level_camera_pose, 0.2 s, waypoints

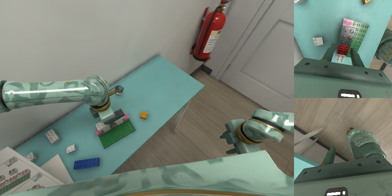R 316 549 135, -1 100 1, 12 1 -99, 48. L -162 539 241, -1 100 1, 53 1 -85, 48. Base. Head -9 57. Camera 620, 0 84 54, 100 0 0
R579637284499600501512501401048 L459635310499600501553501415048 B500500500 E500500

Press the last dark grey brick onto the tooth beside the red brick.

L459634310500600501553501415048
